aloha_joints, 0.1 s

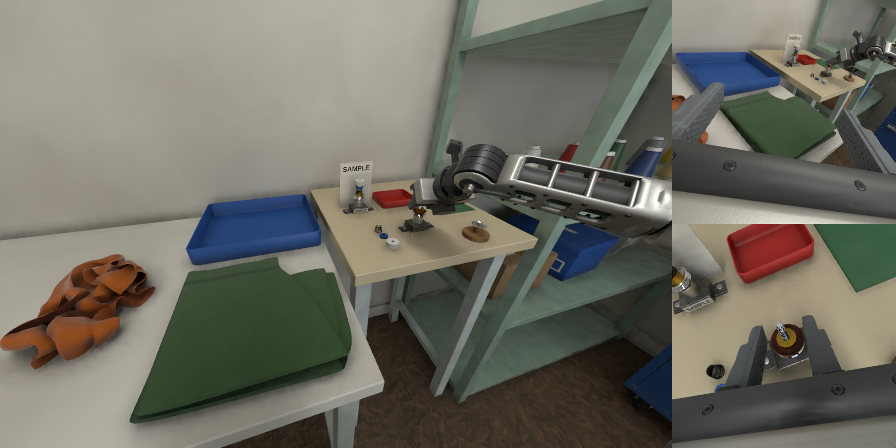R joints 105 80 -97 113 -125 64 57, 526 -416 69, 74 -22 -64, -28 -96 0, 36. L joints -16 43 65 143 -58 67 -18, 290 257 183, 64 -76 -7, -76 -65 2, 110. Torso joints 241. Base. Camera 125 -33 300, 81 -32 -49, -36 -93 0
[-0.282, 0.754, 1.127, 2.492, -1.009, 1.177, -0.307, 1.00, 1.835, 1.390, -1.702, 1.968, -2.185, 1.122, 0.997, 0.32, 0.241, 0.000, 0.000, 0.000]

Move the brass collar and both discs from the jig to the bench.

[-0.282, 0.754, 1.127, 2.492, -1.009, 1.177, -0.307, 1.00, 1.835, 1.390, -1.702, 1.968, -2.186, 1.122, 0.997, 0.00, 0.241, 0.000, 0.000, 0.000]
